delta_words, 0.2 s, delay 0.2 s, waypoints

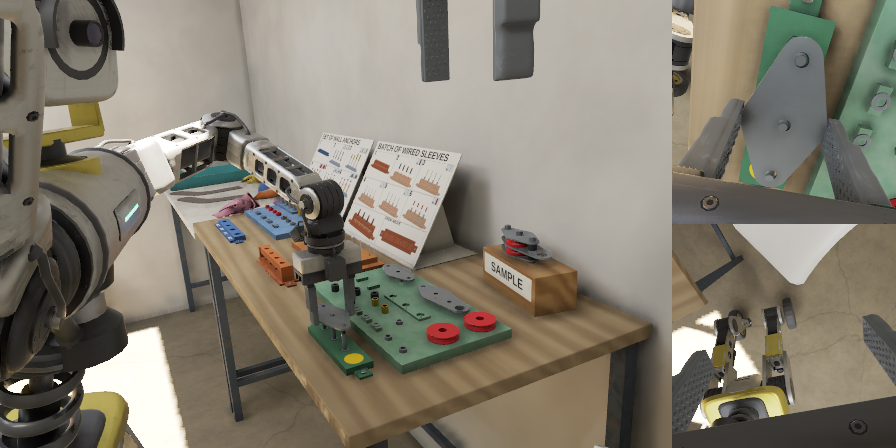R 89 -2 364, 0 100 0, 18 0 -98, 110. L -42 404 850, 0 100 1, 91 0 40, 58. Base. Camera 1308, -2 27 96, 100 9 0

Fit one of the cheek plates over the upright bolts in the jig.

R left 1 near 1 L down 15 ccw 1 close 10 B500500500
